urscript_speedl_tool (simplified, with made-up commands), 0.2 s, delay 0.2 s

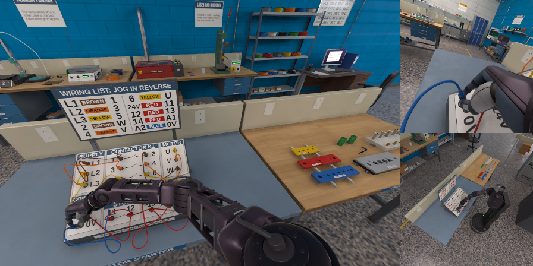R -437 561 237, -29 89 -36, -95 -21 25, 1, tips 10 30 104, 13 49 106, 6 38 52, -8 36 46, -18 35 43. Base. Head -43 35. Camera 668, 0 58 82, 100 0 0

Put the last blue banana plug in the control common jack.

speedl(in_tool([0.002, 0.000, 0.006, 0.01, 0.04, -0.02]), a=5)
rq_move(255)
set_thumb([0.000, 0.000, 0.000])
set_index([0.000, 0.000, 0.000])
set_middle([0.000, 0.000, 0.000])
set_ring([0.000, 0.000, 0.000])
set_little([0.000, 0.000, 0.000])
set_base([0.000, 0.000, 0.00])
set_head([0.00, 0.00])
